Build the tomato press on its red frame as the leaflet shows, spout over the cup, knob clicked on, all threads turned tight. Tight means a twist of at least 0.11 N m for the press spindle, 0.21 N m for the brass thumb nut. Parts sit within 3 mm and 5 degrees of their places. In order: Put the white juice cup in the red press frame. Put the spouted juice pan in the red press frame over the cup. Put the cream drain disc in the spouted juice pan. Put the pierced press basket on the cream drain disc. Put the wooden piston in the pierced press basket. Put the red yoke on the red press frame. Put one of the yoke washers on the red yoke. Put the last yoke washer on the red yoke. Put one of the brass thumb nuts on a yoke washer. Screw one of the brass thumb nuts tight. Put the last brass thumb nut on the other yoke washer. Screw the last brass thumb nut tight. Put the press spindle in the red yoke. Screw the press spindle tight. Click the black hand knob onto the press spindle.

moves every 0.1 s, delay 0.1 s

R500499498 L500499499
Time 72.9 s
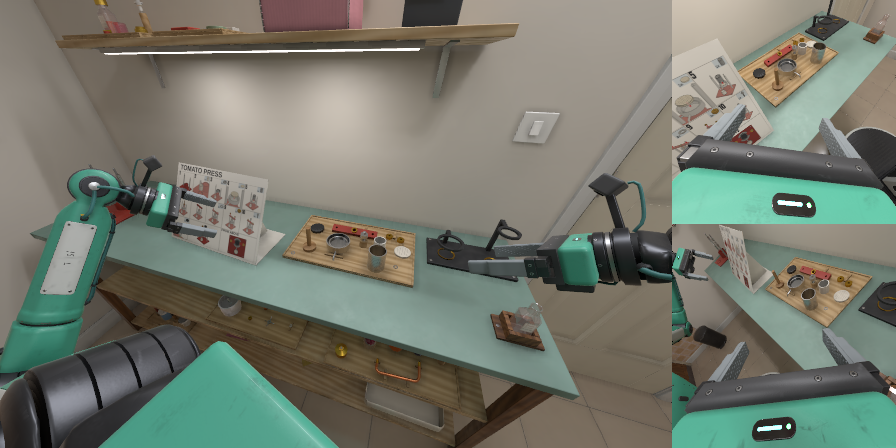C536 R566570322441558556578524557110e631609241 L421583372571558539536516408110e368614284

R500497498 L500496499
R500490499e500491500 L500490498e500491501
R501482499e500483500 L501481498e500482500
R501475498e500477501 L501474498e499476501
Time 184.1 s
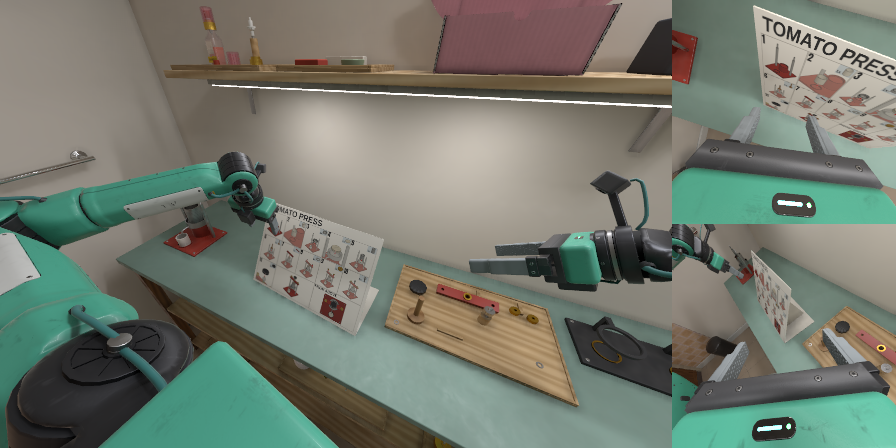C536 R566569322441558556578525557110e634609240 L447600383498593536594514469068e369556318

B517441500
B516446500
B515451500
B513456500
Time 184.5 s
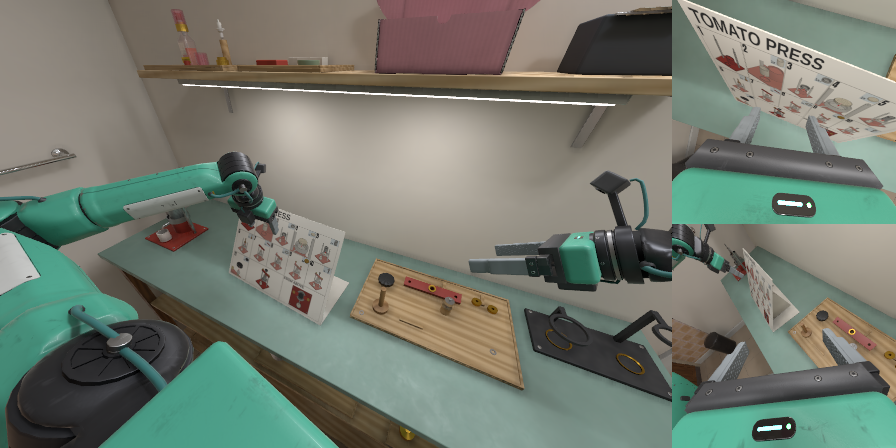C536 R566569322441558556578525557110e633609240 L447599383498593536594514469068e368556318

B511462500
B509468500
B508475499
B506481500
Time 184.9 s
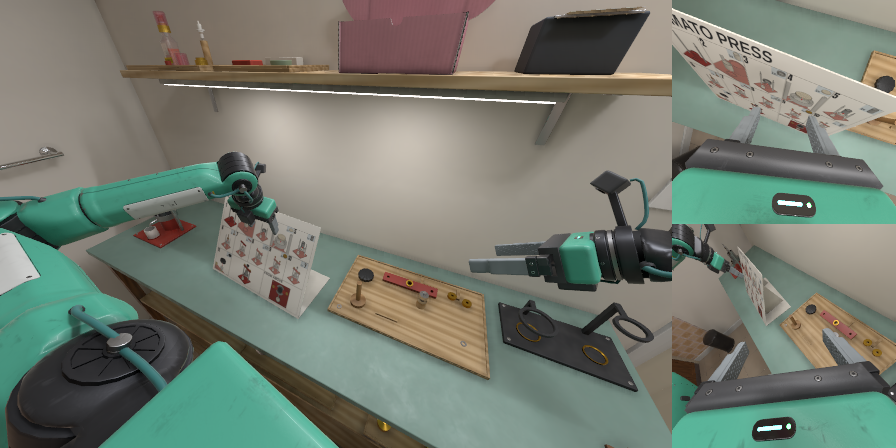C536 R566569322441558556578525557110e631609241 L447599383498593536594514469068e366556319

B504488500
hold
hold
hold
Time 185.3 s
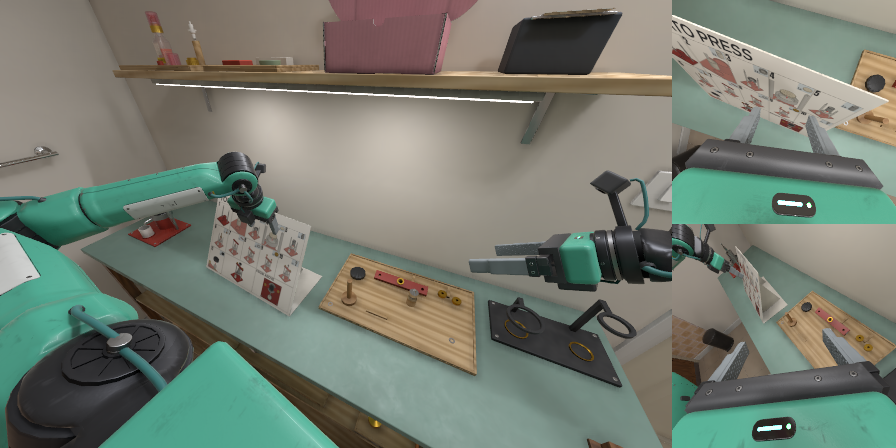C536 R566569322441558556578525557110e630609241 L447599383498593536594514469068e365556319

hold
hold
hold
hold
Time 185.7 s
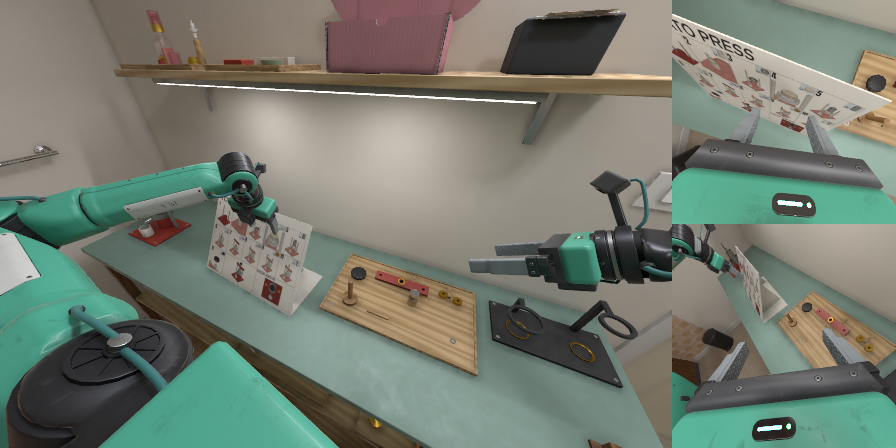C536 R566569322441558556578524557110e631609241 L447600383498593536594513469068e366556319

hold
L504499493500501500496
L511500486500502500488
L522503477500503499500
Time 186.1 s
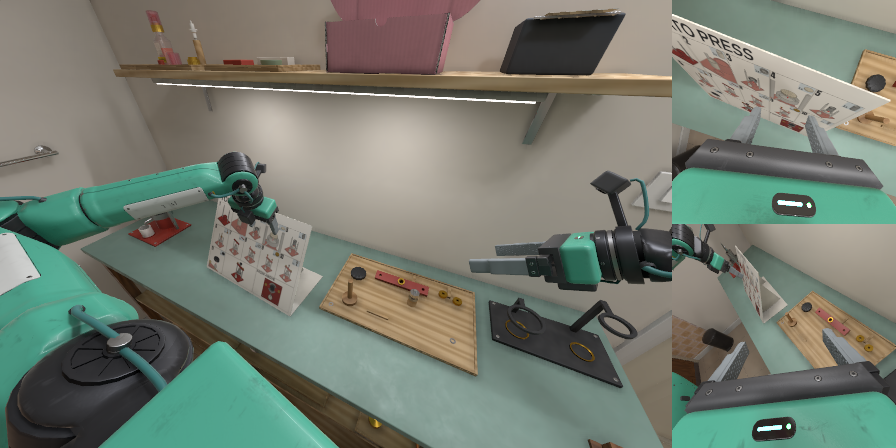C536 R566569322441558556578524557110e631609241 L448600381499593536594513468056e366557319

L532506470500505499490
L540510469499506498500
L545514471499506497490
L548518476499506496500
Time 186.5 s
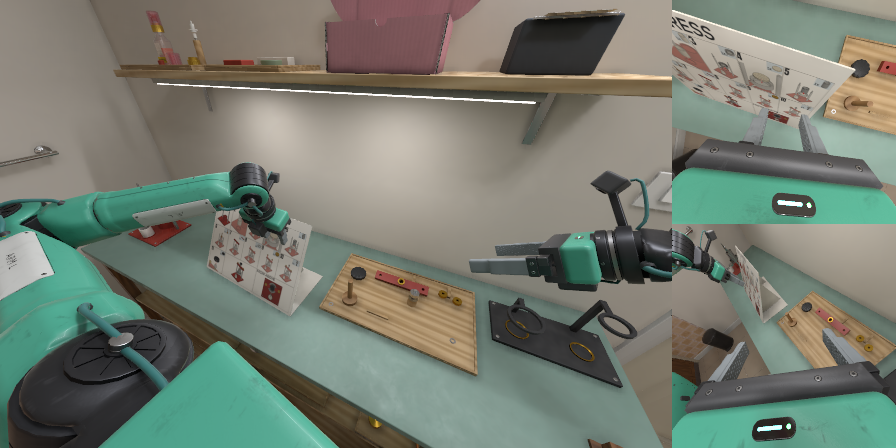C536 R566569322441558556578524557110e631609241 L462603370504593536592511462037e372562328

L549520479499507495494
L549522483499506495500
L549524488499505495500
L549527492499505495500e538528527
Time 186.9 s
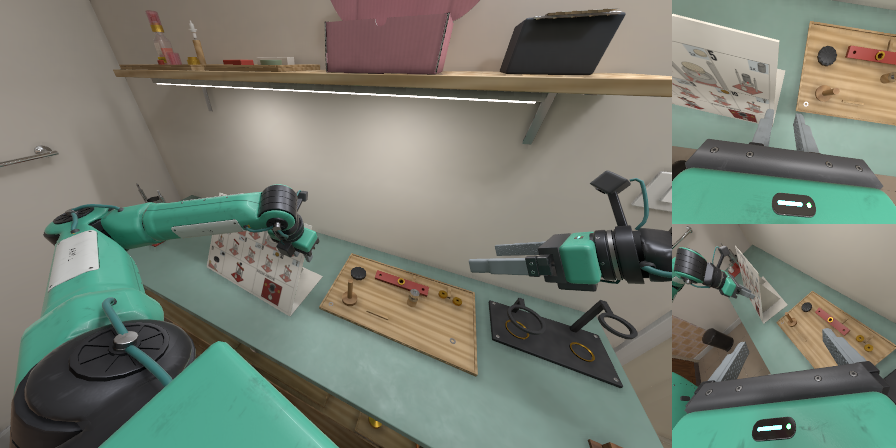C536 R566569322441558556578524557110e631609241 L483612362513593534589505454030e385574341

L548528496499504496500e539527525
L545528500
L541529503500501499500
L532525504
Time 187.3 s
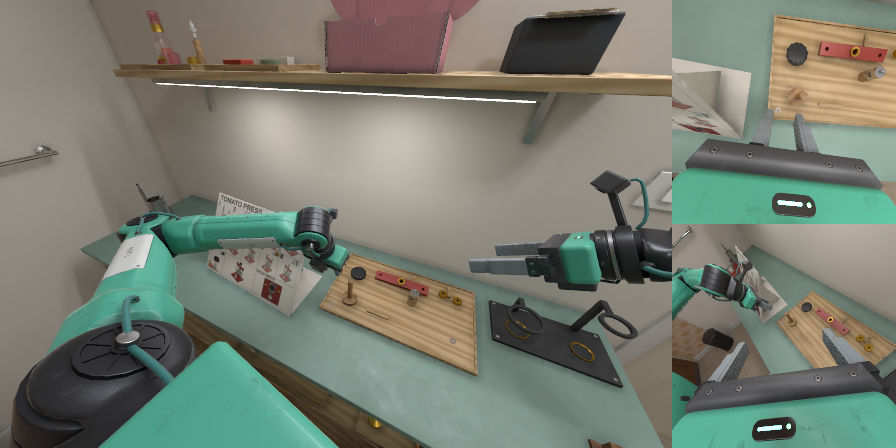C536 R566569322441558556578525557110e630608241 L502625362518593531587500450030e402585350

L522518505
L511510504
L505505502
hold
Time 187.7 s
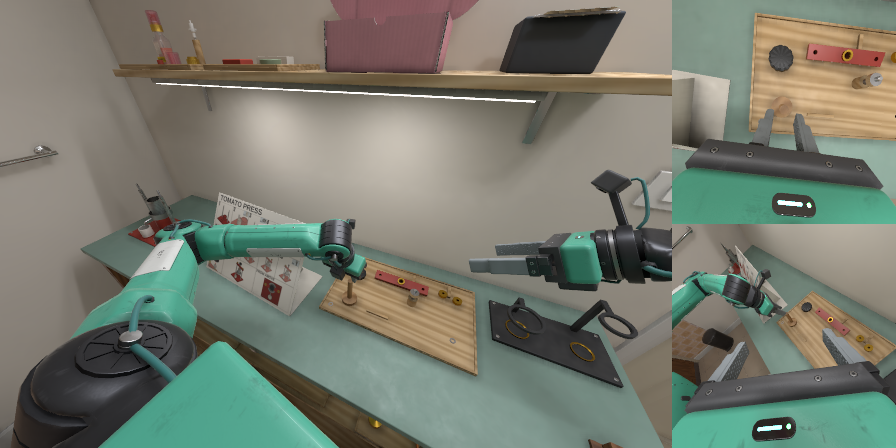C536 R566569322441558556578525557110e630608241 L511632364518593531586500449030e408589352

hold
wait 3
L500499500
hold
hold
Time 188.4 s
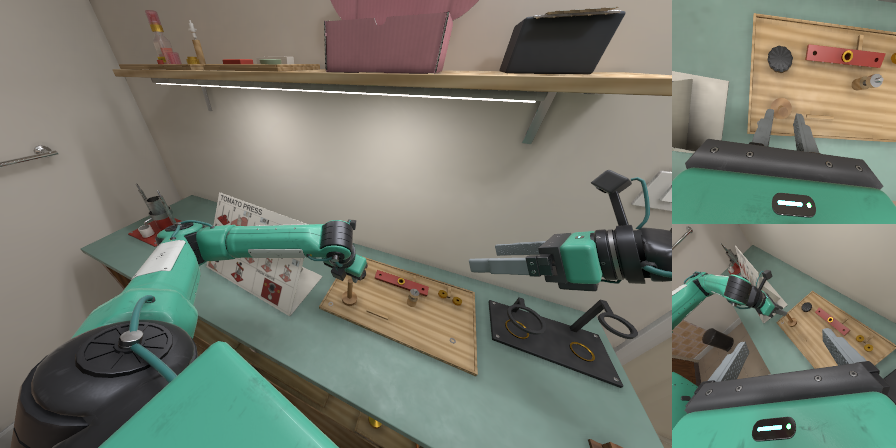C536 R566569322441558556578525557110e630608241 L511632364519593532586500449030e408590352

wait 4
L501504501
L502509503
L502516503
L502520503
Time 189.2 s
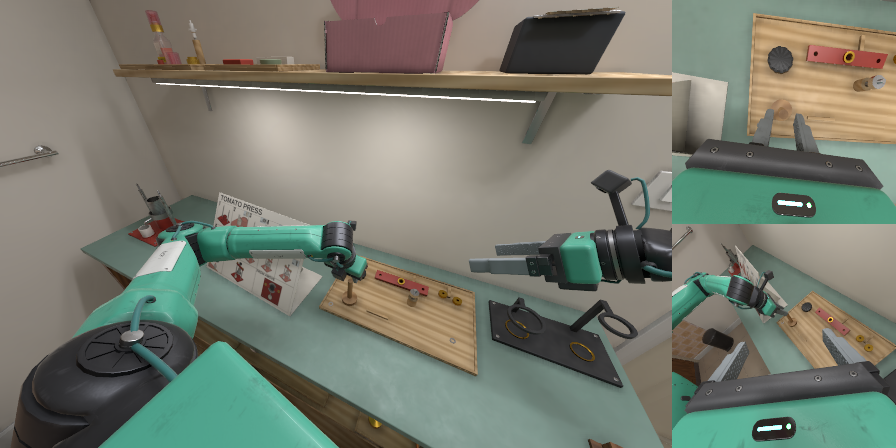C536 R566569322441558556578525557110e630608241 L511635365519593532586500449030e408591352

L501518501501501500500
L501512500
L500507499
hold
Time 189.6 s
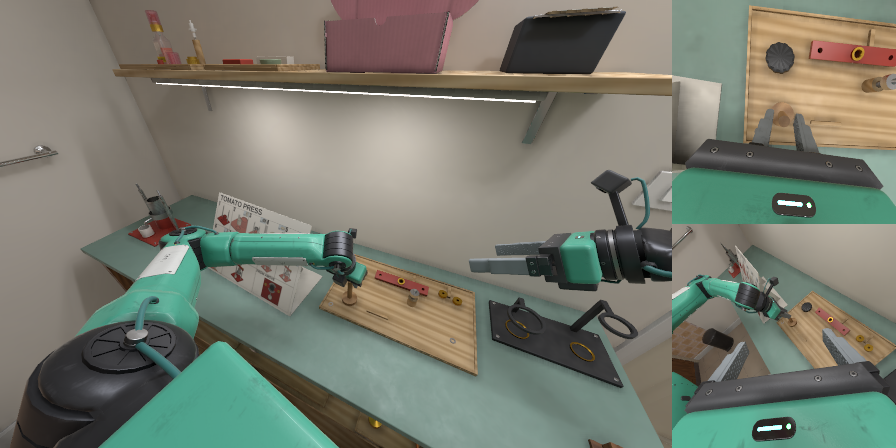C536 R566569322441558556578525557110e630608241 L512642366519593532586500449030e408593351

L500500499
L500499499500500500478
hold
hold
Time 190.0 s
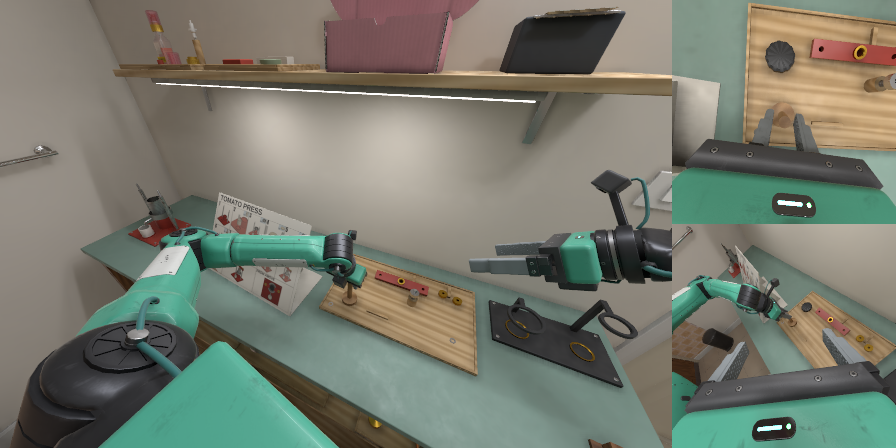C536 R566569322441558556578524557110e630608241 L512643366519593532586500449015e408593351

hold
L500498499
L500493499
L500486499
L500479498
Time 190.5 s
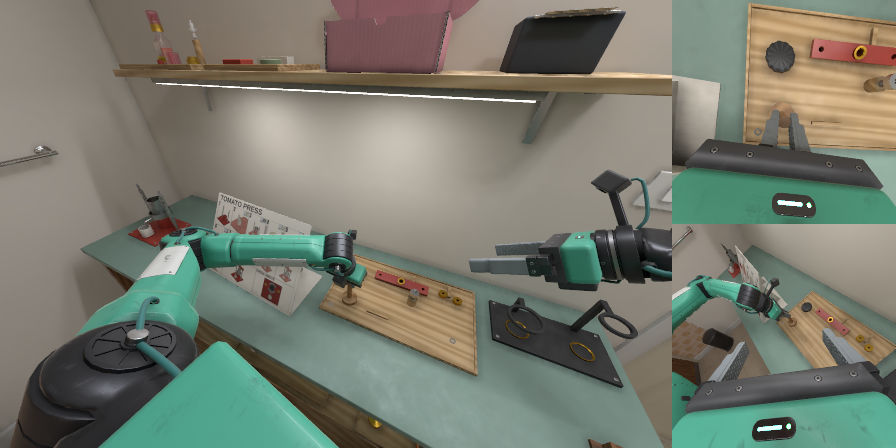C536 R566569322441558556578525557110e630608241 L512641366519593532586500449014e408593351

L500473498
L502466496
L505461494e510486509
L507453492500499500500
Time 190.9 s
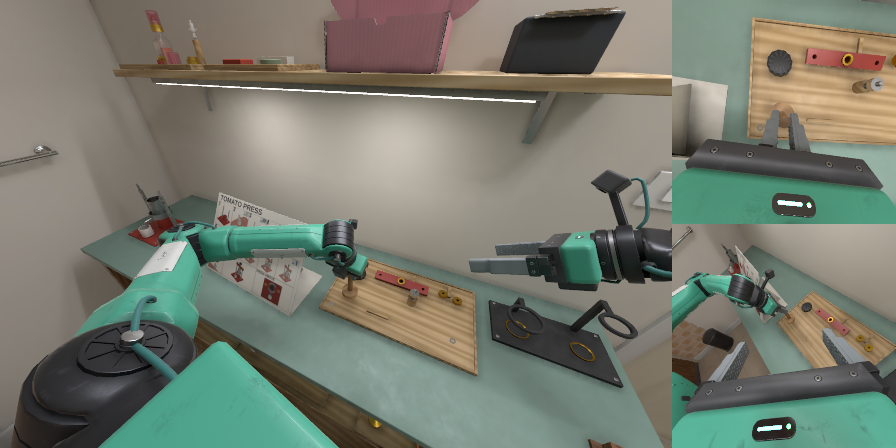C536 R566569322441558556578525557110e630608241 L512629365519593532586500449014e410588353

L508446491
L507443491500499500500
L504442493500498500500
L500442495500497500500e514471511
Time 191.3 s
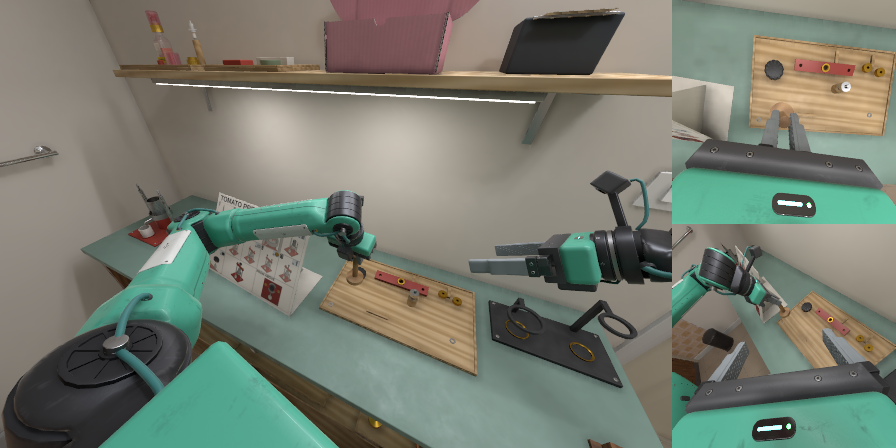C536 R566569322441558556578525557110e630609241 L515607362519593532587500450014e418581358

L494443497500497500500e503457508
L484446501500496500500e489454502
L474451507499496500500e478457495
L463461514499496500500e468471487
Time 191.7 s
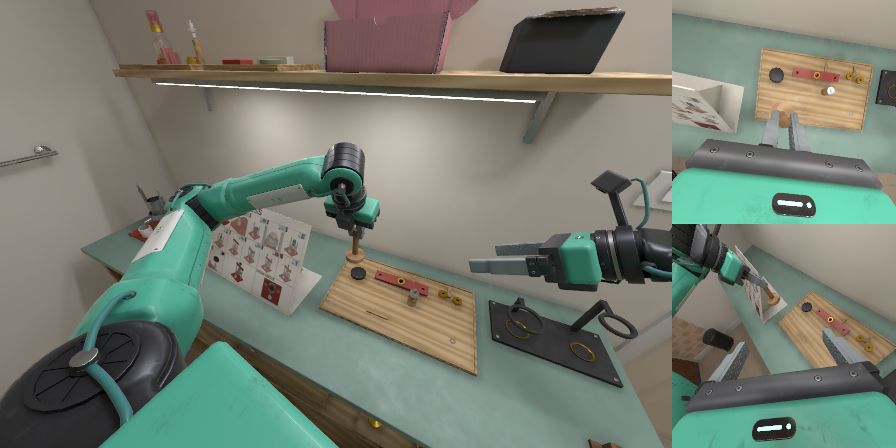C536 R566569322441558556578525557110e630608241 L511583363517593533589500455014e414562359

L455471519500495500500
L451482521500495500500
L452488522500495500500
L460494519500496500500
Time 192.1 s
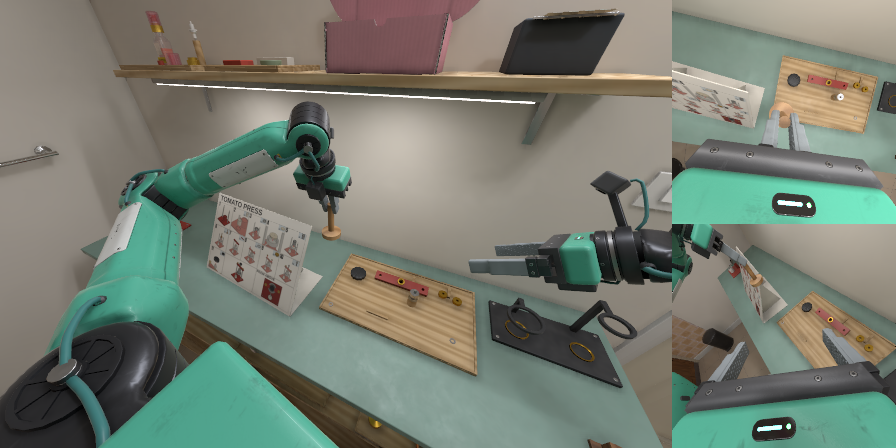C536 R566569322441558556578524557110e630609241 L492573371515593533592499461014e397560350

L470497514501497501500
L482498508
L492499503
L498499500
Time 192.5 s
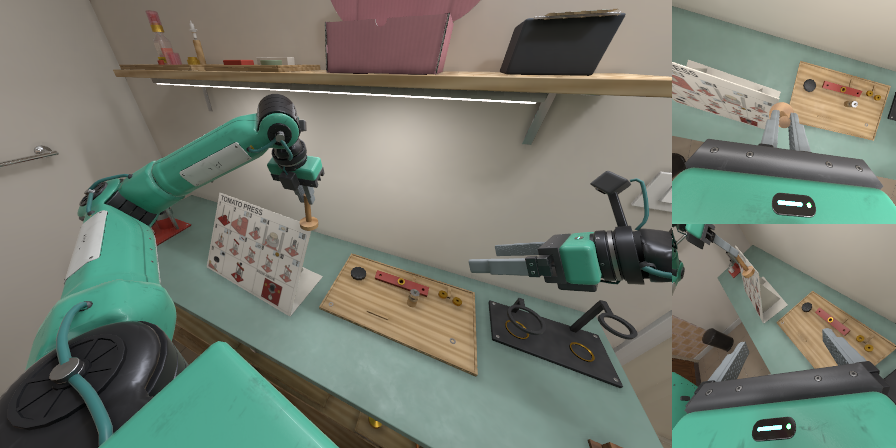C536 R566569322441558556578524557110e631609241 L481572377513593534593500464014e390560345

hold
hold
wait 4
B500501500
B498506500
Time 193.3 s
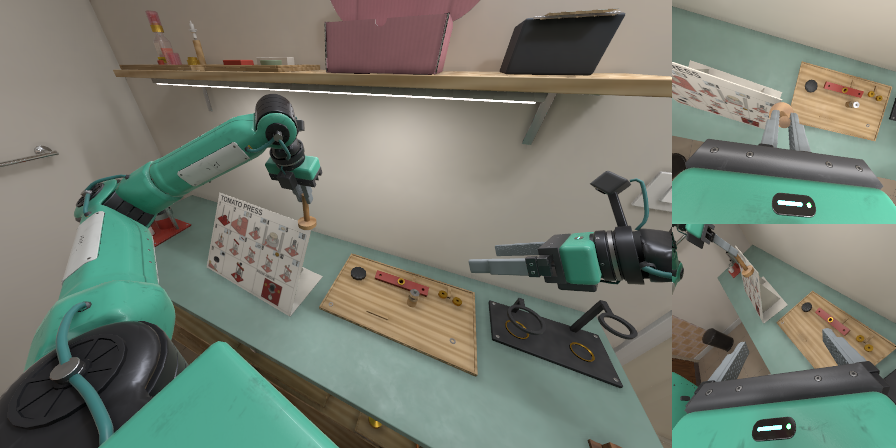C536 R566569322441558556578525557110e630609241 L481573377513593534593500464014e390560345

B496513500
B493520500
L497499499 B491527500
B490533500
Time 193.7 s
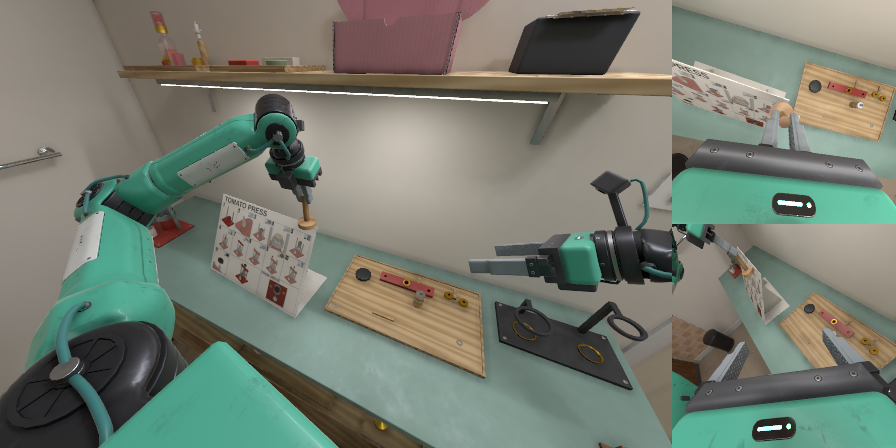C536 R566569322441558556578525557110e630609241 L481572377513593534593500464014e389560345

B488539500
B486545501
B484551501
B482555501
